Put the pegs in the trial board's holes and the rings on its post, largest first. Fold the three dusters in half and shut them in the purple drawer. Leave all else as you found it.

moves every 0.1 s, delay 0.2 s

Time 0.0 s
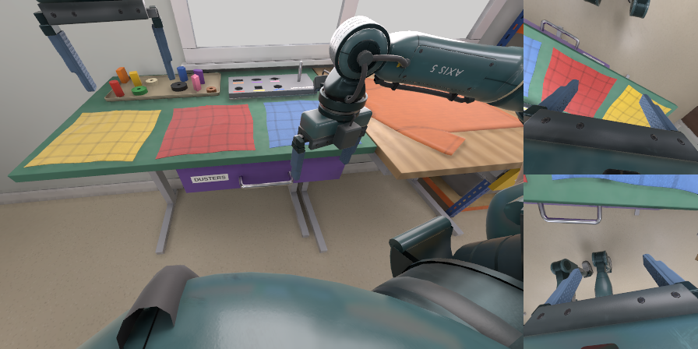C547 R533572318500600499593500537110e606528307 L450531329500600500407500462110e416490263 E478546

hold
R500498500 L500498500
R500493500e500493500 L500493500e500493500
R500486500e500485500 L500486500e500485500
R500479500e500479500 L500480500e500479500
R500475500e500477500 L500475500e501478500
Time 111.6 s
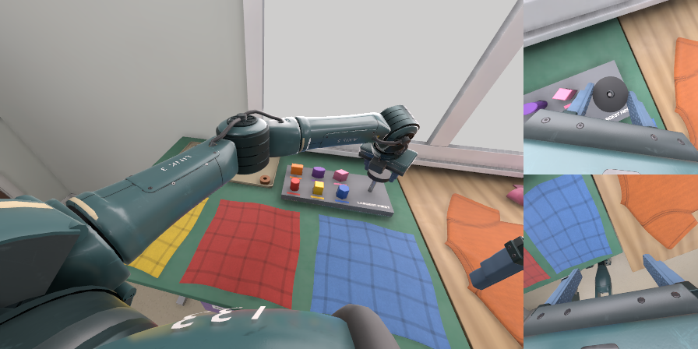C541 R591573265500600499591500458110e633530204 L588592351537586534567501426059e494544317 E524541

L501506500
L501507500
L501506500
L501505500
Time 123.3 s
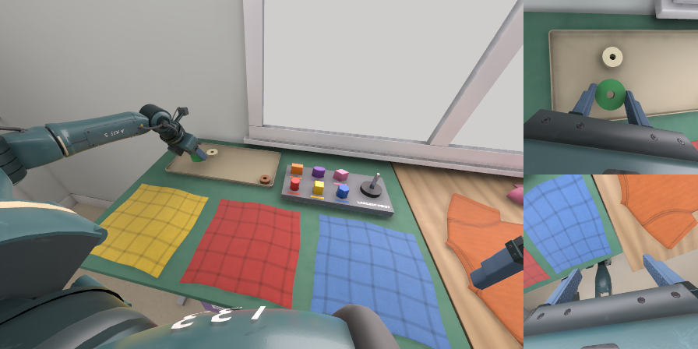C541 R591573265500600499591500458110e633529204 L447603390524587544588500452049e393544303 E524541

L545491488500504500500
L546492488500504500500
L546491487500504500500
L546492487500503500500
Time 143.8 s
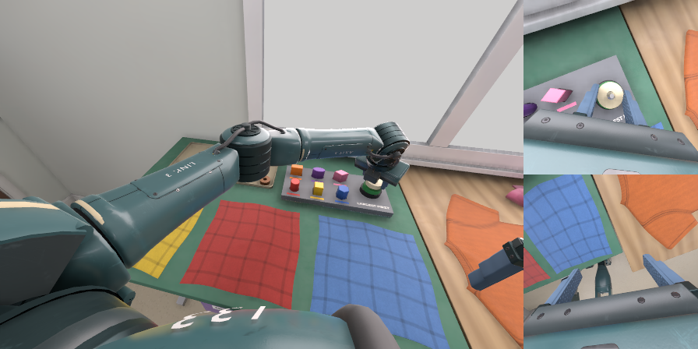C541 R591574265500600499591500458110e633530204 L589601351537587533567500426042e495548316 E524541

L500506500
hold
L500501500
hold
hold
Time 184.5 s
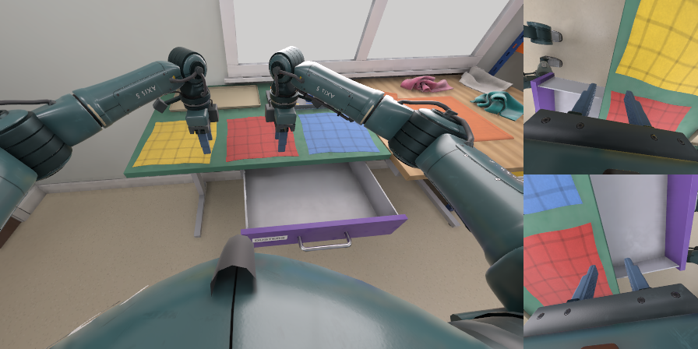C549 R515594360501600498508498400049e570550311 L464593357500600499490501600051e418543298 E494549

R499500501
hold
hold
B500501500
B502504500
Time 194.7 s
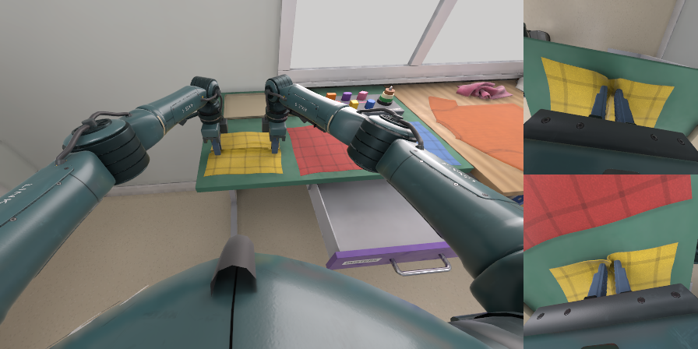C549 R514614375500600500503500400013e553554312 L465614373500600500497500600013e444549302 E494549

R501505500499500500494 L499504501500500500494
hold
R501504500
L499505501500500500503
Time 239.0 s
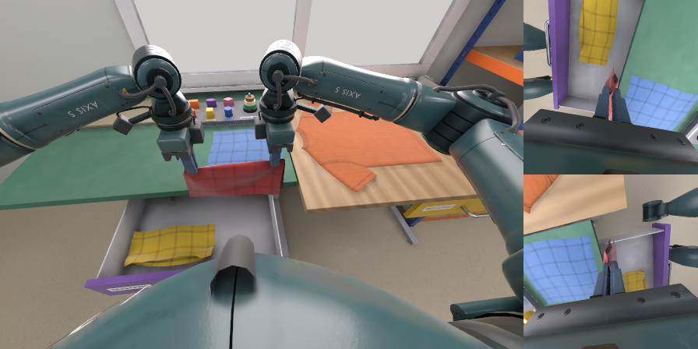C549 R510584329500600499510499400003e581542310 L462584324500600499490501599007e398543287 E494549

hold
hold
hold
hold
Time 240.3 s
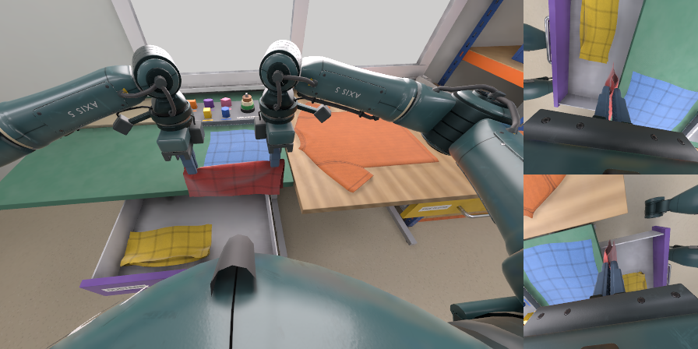C549 R510584329500600500510500400003e581542310 L462584324500600499490501599007e398543287 E494549

R494504483 L494503484
R492504479 L493504479
R491504476e498498501 L492505475
R491504475e496491502 L492505474
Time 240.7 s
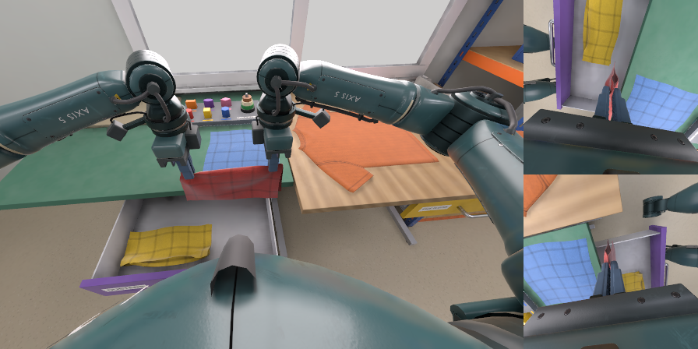C549 R508585324500600500510500400003e580543310 L461584320500600499490501599007e395543285 E494549

R491505473e496494502 L491505474
R490506473e493501502 L491505474
R491506474e491503502 L491506474500500500500
R492507475 L492507475
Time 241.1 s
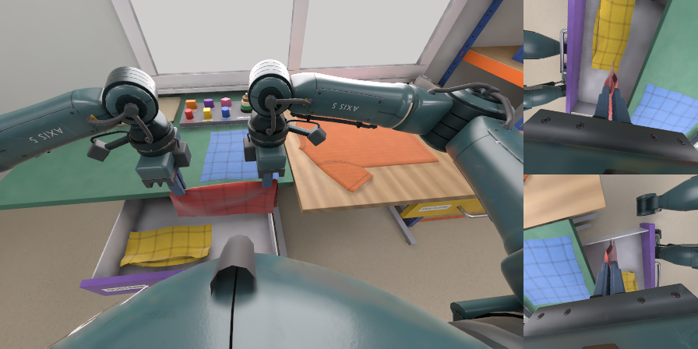C549 R505586314500600500510500400003e579541311 L457586309500600499490501599007e389545279 E494549

R494509478 L494509477
R495511480 L496511480
R498515482 L498515482
R499517483 L500517484
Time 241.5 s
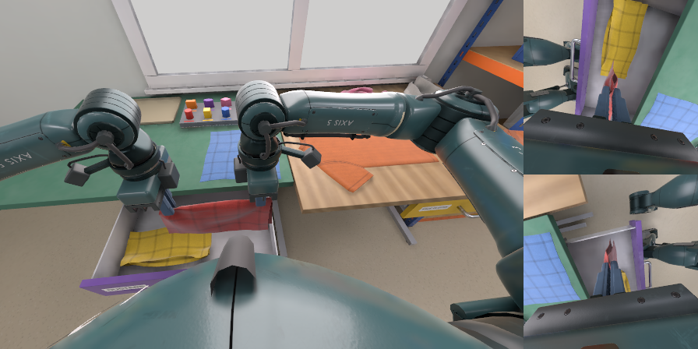C549 R501589304500600500510500400003e575543311 L454589299500600500490500599007e384546273 E494549

R501518486 L501519485500501500500
R501519487 L501519487e500522492
R501519488 L501519488e502528491
R501519490 L501519490e502525491
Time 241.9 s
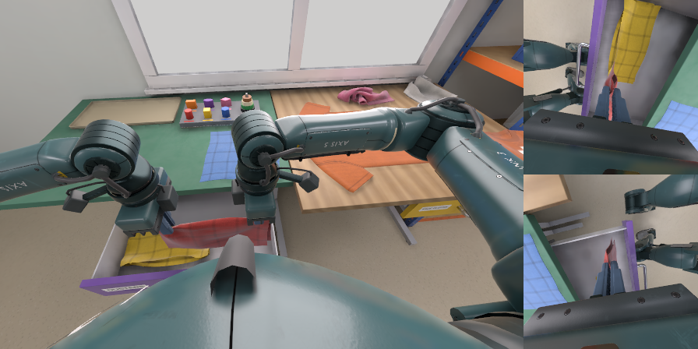C549 R500596296500600500510500400003e574547311 L453596292500600500490500600007e382549269 E494549

R501519493 L500519493
R501519495 L500519495
R500518498 L500518497
R500518499 L500518499
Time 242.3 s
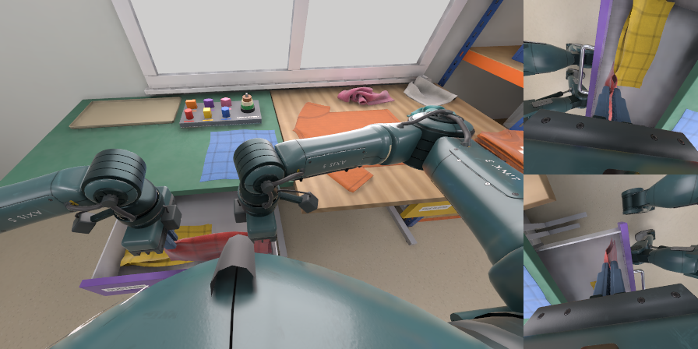C549 R501604292500600500510500400003e574552310 L454604288500600500491500600007e382559266 E494549

R500518501 L500517501
R500516503 L500516503
R499515506 L500515505
R499514507 L499514507
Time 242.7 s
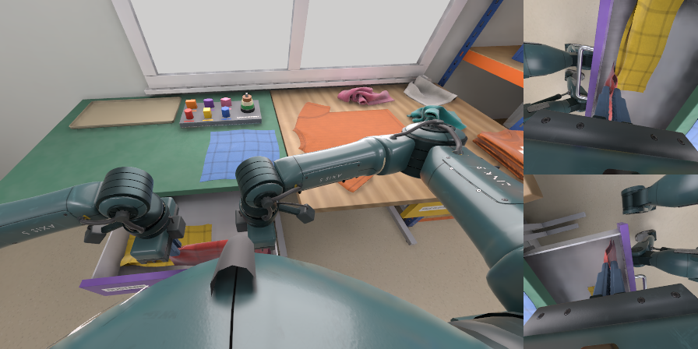C549 R501612292500600500510499400003e574556309 L454612287500600500491500600007e382562264 E494549

R499513508 L499513509
R499512509 L499512509
R499511510 L499511510
R499511510 L499511510
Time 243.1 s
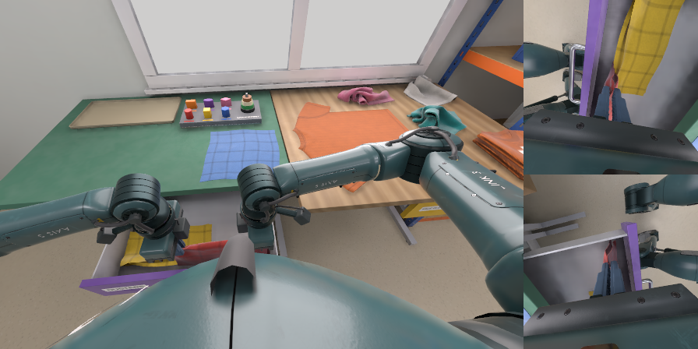C549 R501618294500600500510499400003e574558308 L453618290500600500491500600007e383564263 E494549

R499511511 L499511510
R499511511501500501500 L499511511
R499511511 L499511511
R499510511 L499510511
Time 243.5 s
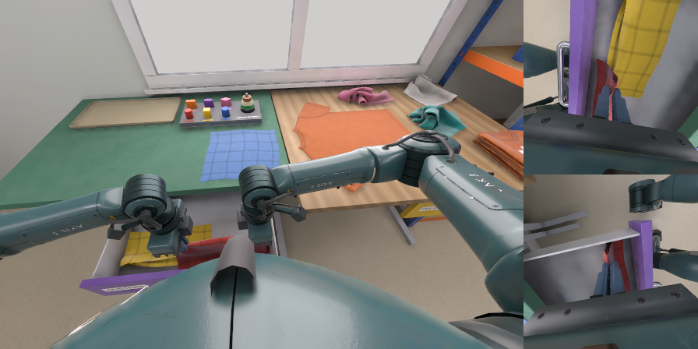C549 R500622298500600499510499400003e574560308 L453622294500600500491500600007e384565264 E494549

R499510511 L498510510
R499509510 L499509510
R499507507 L499507508
R499505506 L499505506
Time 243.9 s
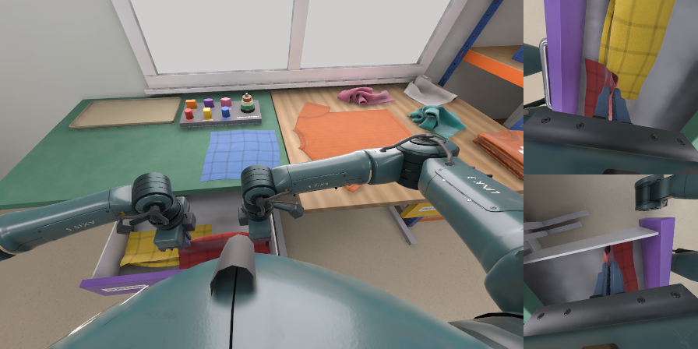C549 R500627303500600500510500400003e574561307 L453627299500600500491500600007e385567265 E494549

R499503504 L499504503
R500502502 L500502502
hold
hold
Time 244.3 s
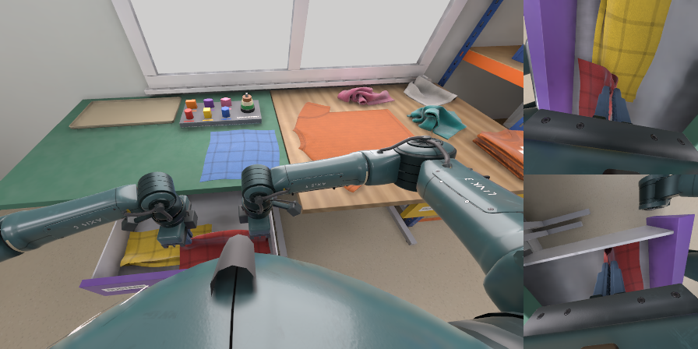C549 R500629306500600500510500400003e574562307 L452629301500600500491500600007e386568265 E494549

hold
R500500501 L500500501
R500501502 L500501502
R499502503 L500502503
R499503503 L500503503
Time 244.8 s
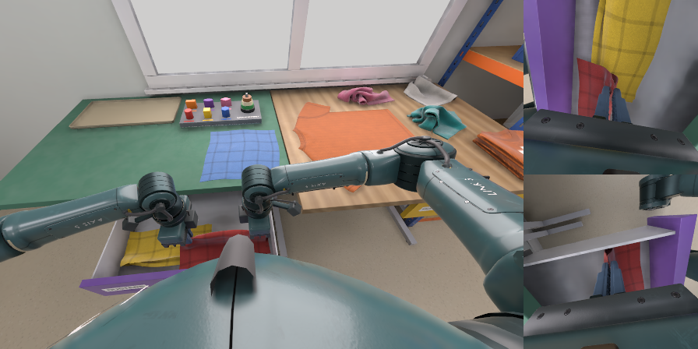C549 R500630306500600500510500400003e574562307 L452629302500600500491500600007e386568265 E494549

R499503504 L499503504
R500503505 L499503505
R500503505 L500503505
R499504505 L500504505
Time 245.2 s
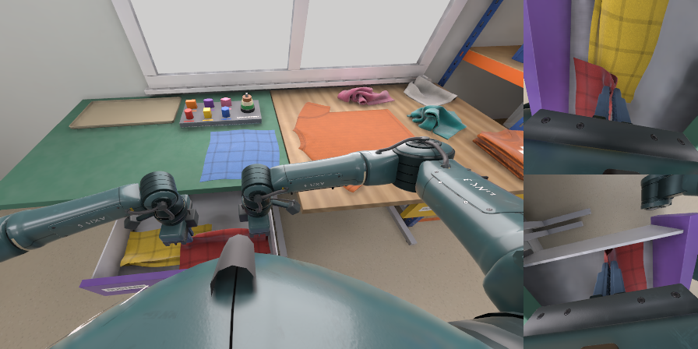C549 R499631308500600500510500400003e573562307 L452631303500600500491500600007e386568266 E494549

R499504505 L499504505
R500503505 L499504505
R500503504 L499503505
R499503504 L499503505
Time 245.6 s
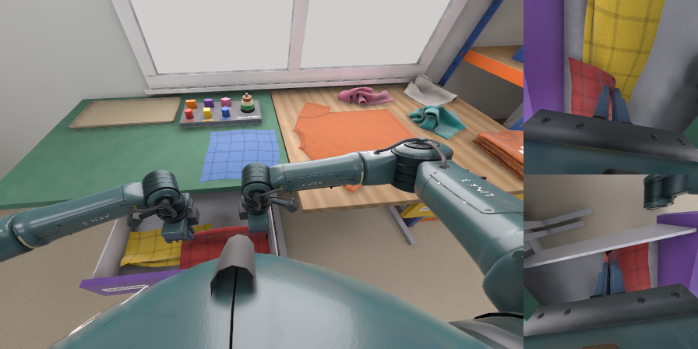C549 R499632310500600500510500400003e573563307 L452632305500600500491500600007e387569266 E494549

R499504505 L500503505
R499504505 L500503505
R499504505 L500504505
R499503505 L499504505
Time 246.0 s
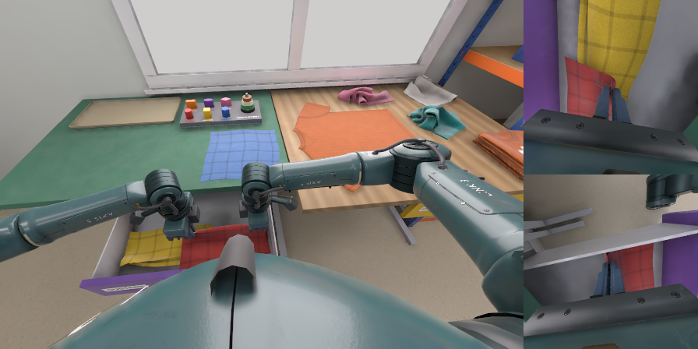C549 R499634312500600500510500400003e573563307 L452633307500600500491500600007e388569267 E494549

R500503505 L499503504
R500503504 L499503504
R500504504 L500503505
R500504505 L500504505
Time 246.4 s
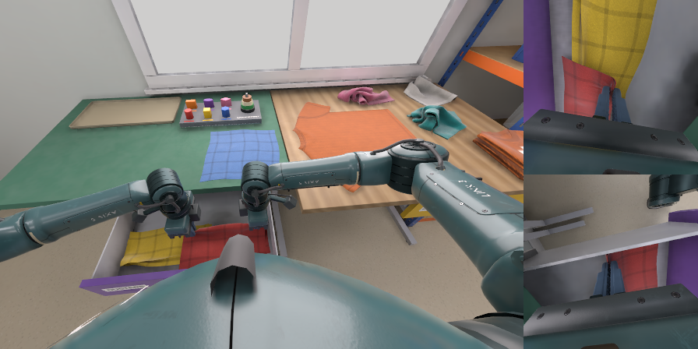C549 R499635314500600500510500400003e572564307 L451635309500600500491500600007e389570268 E494549

R500504505 L499504505
R499504504 L499505504
R499504504 L500505503
R500504504 L500504503
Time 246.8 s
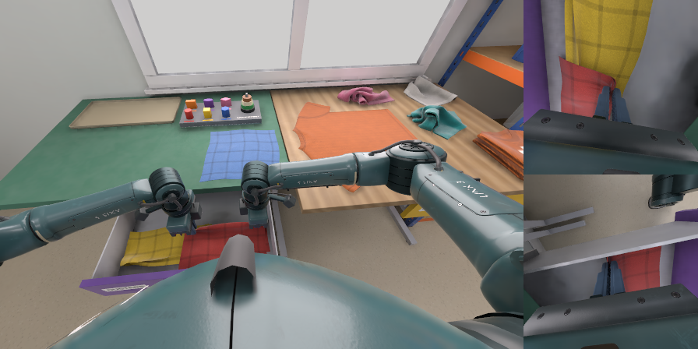C549 R499637316500600500510500400003e571564307 L451637311500600500491500600007e390570268 E494549

R500504503 L500504503
R500503502 L500503503
R500502502
hold
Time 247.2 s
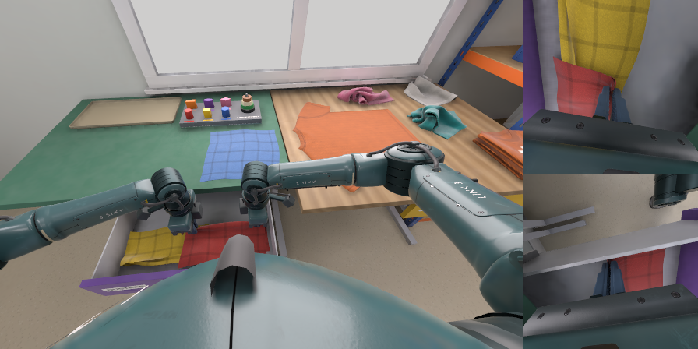C549 R499638317500600500510500400003e571565307 L451638312500600500491500600007e390571269 E494549

hold
hold
R500500500499500500537 L500500500500500500533
hold
hold
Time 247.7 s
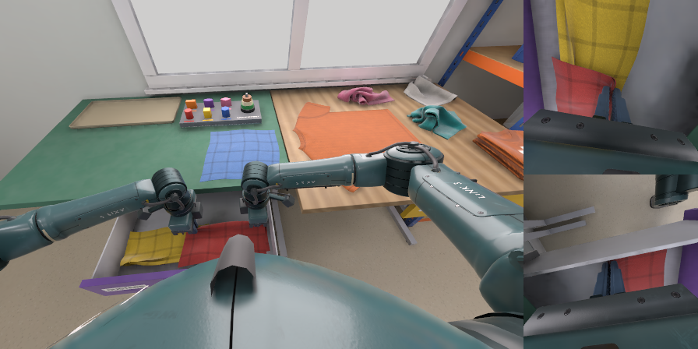C549 R499639317500600500510500400003e571565307 L451639313500600500491500600007e391571269 E494549

hold
hold
hold
hold
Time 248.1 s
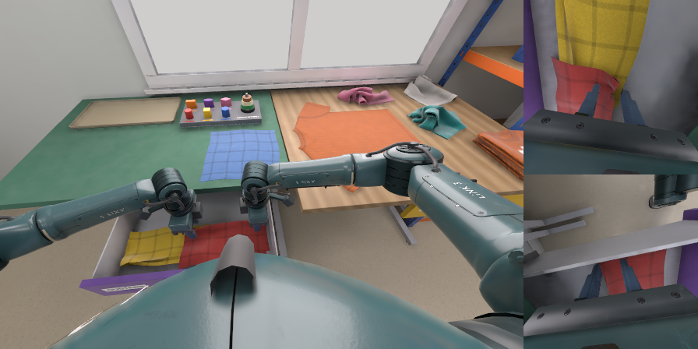C549 R499639317500600499510499400038e571565307 L451639313500600500491500600040e391571269 E494549

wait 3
R500498500 L499498500
R500495499 L499496500
R500490499 L500490500e498493502
R500485500 L500485499
R501480500 L500480499
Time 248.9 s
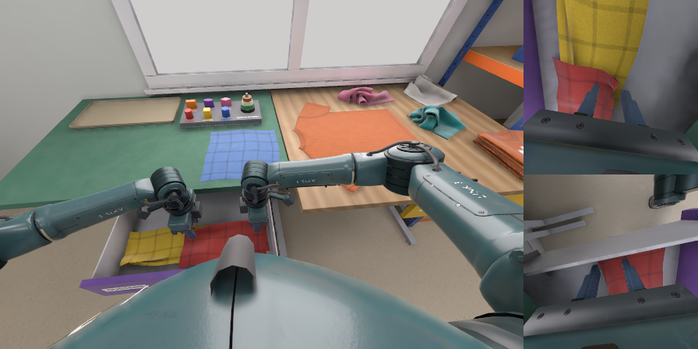C549 R499637317500600499510499400040e571565307 L451637313500600500491500600040e390571269 E494549

R502477499 L500477499
R503473501 L502473501
R504470503500500499504 L503470503500500500504
R506467505 L506467506
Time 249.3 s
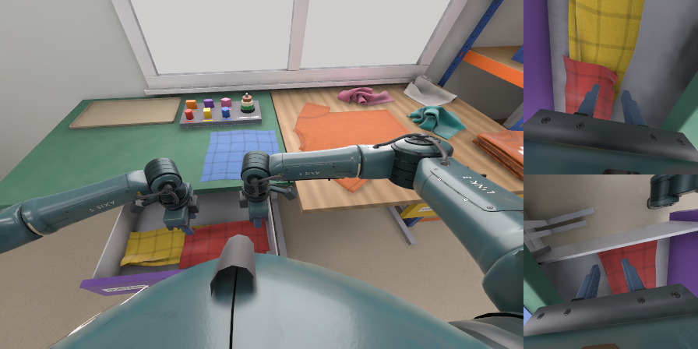C549 R499629317499600500510500400040e572561308 L451629312500600500491500600040e389568270 E494549

R508466508500500500506 L508466509
R509467516 L509467516
R509471522 L509471522500500500503
R510476529 L509476529
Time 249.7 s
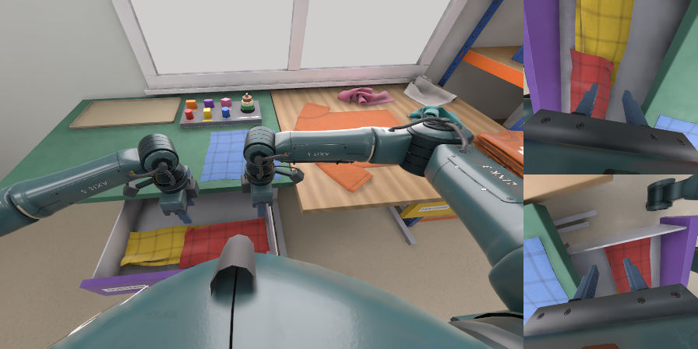C549 R502615320500600500510500400046e575554309 L454615315500600500491500600044e390563273 E494549

R510480533500500500503 L510480533
R510482536 L510482536
R509484537 L509483537500499500503
R508487538 L508487538
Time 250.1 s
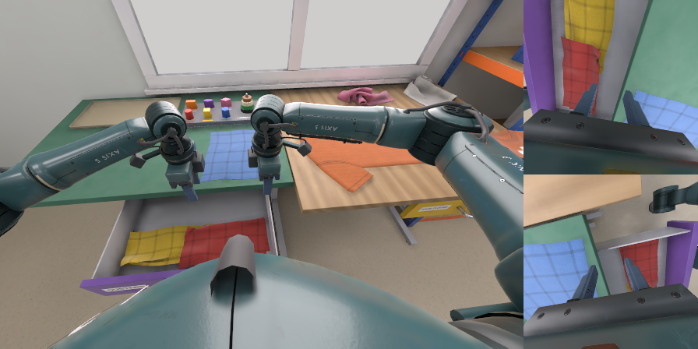C549 R506606332500600500510500400049e578548310 L458605328500600500491500600047e396560281 E494549

R507491539 L507491540
R506495540 L506495541
R505497541 L505498541
R504499541 L504500541
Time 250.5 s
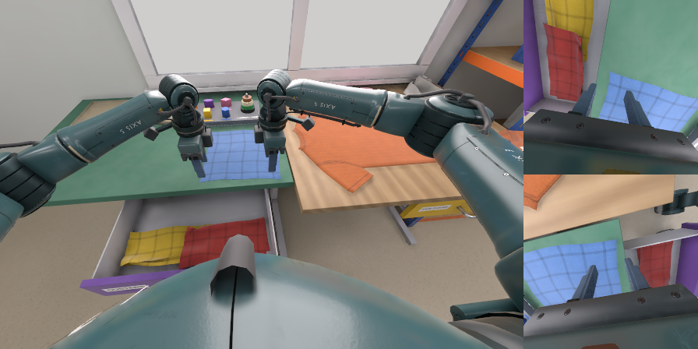C549 R509601348500600499510500400049e575545311 L461601344500600499490501599050e406556290 E494549

R504500541 L504500542
R503501537 L503500538
R503500532 L503500532
R502500522 L502500522
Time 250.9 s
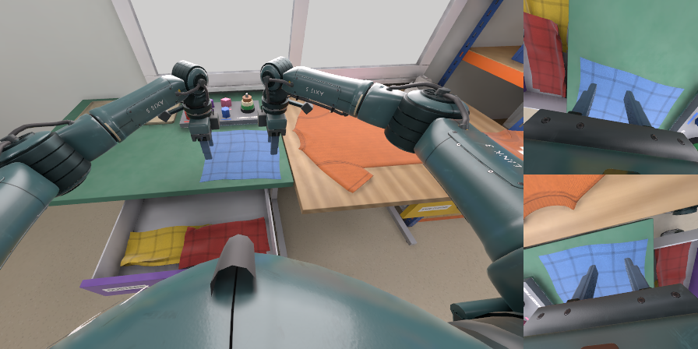C549 R511600365500600499510499400049e567543313 L463600360500600499490501599050e420551297 E494549

R501500513 L501500513
R500500506 L500500506
hold
hold
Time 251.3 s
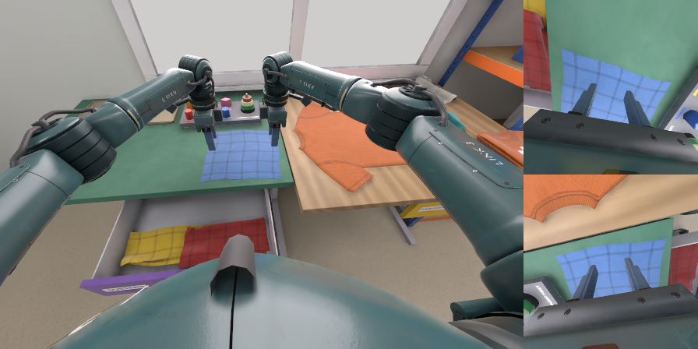C549 R512600373500600500510500400049e558542313 L464600368500600500490501599050e430548301 E494549

hold
R500503500 L500503501500501500500
R500506501500501500500 L500506503
R500512502499502500500 L499512505500502500500
R500516503499502500500 L499516506500502500500
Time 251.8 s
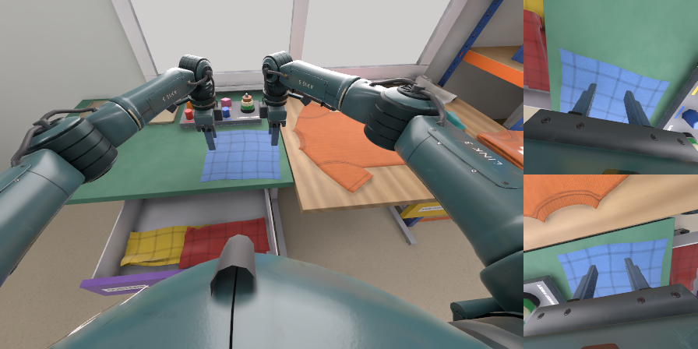C549 R512601373500600500510500400049e557542313 L464600369500600500490500600050e431548301 E494549

R499519503500502500500 L498519507500502500500
R499519502500502500500 L499519507500502500500
R500517501500502500500 L499517505
R500513501 L500513502500501500500
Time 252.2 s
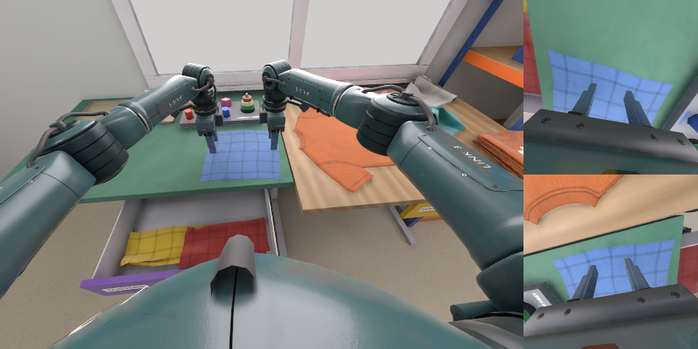C549 R512607374500600499507499400049e554545313 L464607371500600500493500600050e436549301 E494549

R500509500 L500508501
R500505500 L500505501
hold
hold
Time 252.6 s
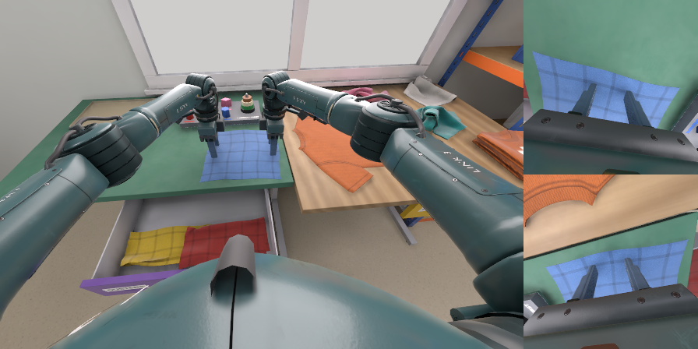C549 R512612375500600499505499400049e552548312 L463612372500600499495501600050e440550301 E494549

hold
R500501500 L500501500
R500502500 L500502500
R500504500 L500504500
R500504500 L500504500
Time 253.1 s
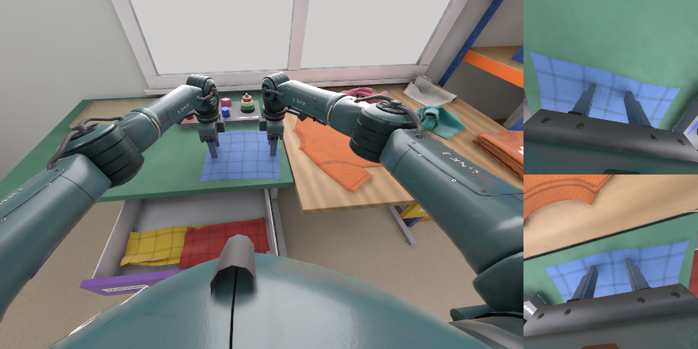C549 R512613375500600499505499400049e552548312 L463613373500600500495500600050e441551301 E494549

R500504500 L500504500
R500504500 L500504500
R500505500 L500505500
R500506500
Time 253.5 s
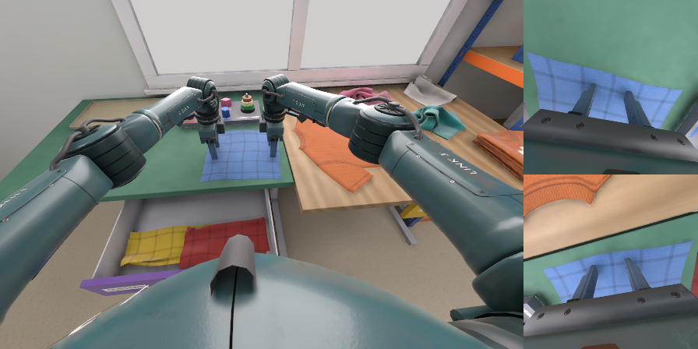C549 R512614375500600500505500400049e552549312 L463614373500600500495500600050e441551301 E494549

hold
hold
R500505500
hold
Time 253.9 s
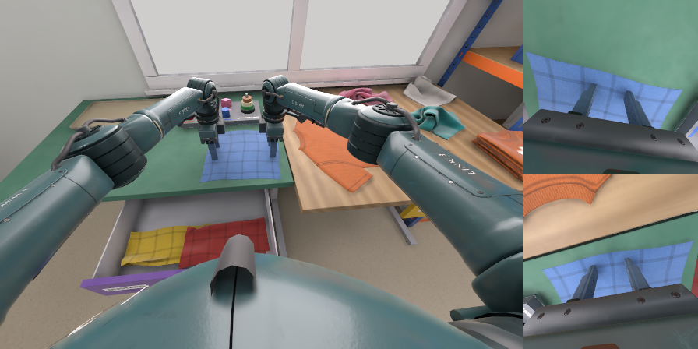C549 R512614375500600500505500400049e551549313 L463614373500600500495500600050e441551302 E494549

hold
R500505500499500500496 L500504500500500500494
hold
R500505500500500500494 L500505500499500500494
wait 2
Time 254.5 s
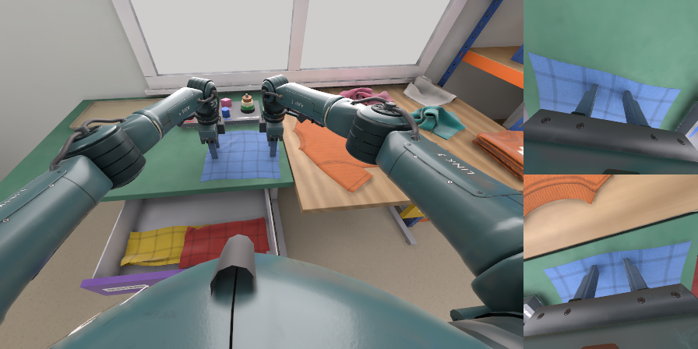C549 R512614375500600500505500400041e551549313 L463614373500600500495500600041e441551302 E494549

R500505500499500500500 L500504500
R500505500499500500496 L500504500500500500496
L500505500
hold
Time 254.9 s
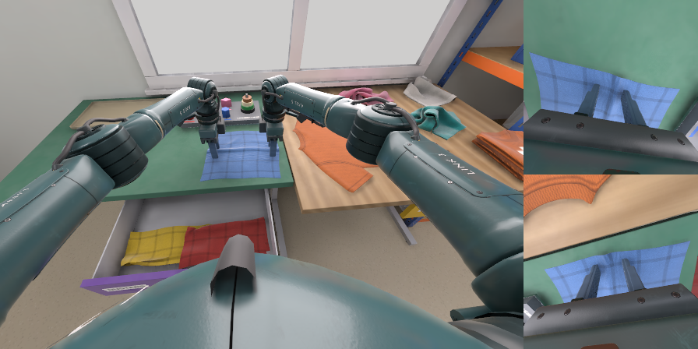C549 R512614375500600500505500400037e551549313 L463614373500600500495500600036e442551302 E494549

hold
R500504499499500500494 L500505499499500500495
R500505499
L500504500
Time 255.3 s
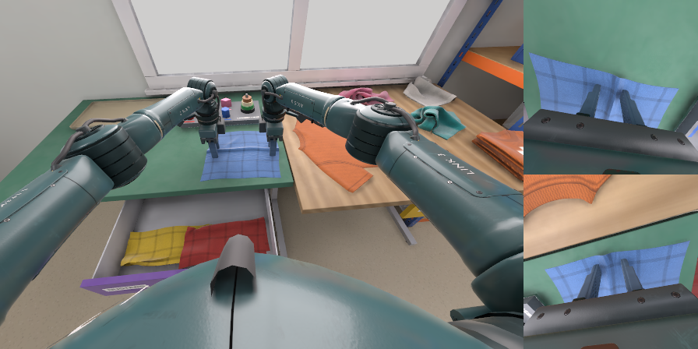C549 R512614375500600500505500400032e551549313 L463614373500600500495500600032e441551302 E494549

hold
R500505499500500500496 L500505500500500500495
hold
hold
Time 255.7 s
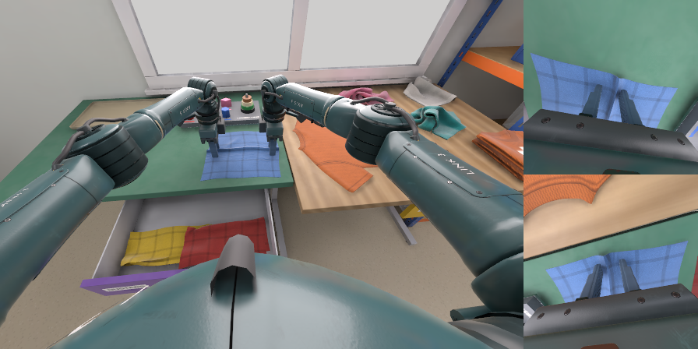C549 R512614375500600500505500400027e551549312 L463614373500600500495500600028e442551302 E494549

hold
R500505500499500500495 L500505500499500500495
hold
hold
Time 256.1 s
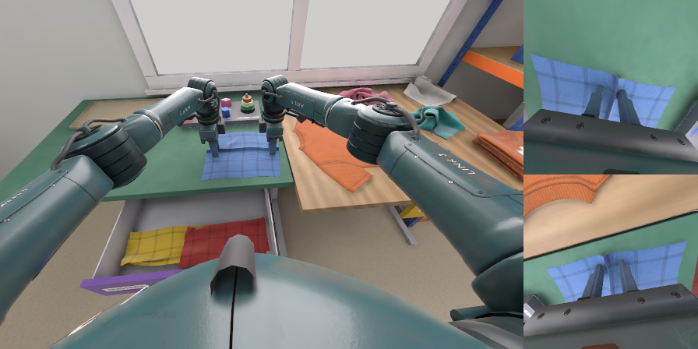C549 R512614375500600500505500400023e551549313 L463614373500600500495500600023e441551302 E494549

hold
R501505500500500500495 L499504499500500500495
hold
L499505500
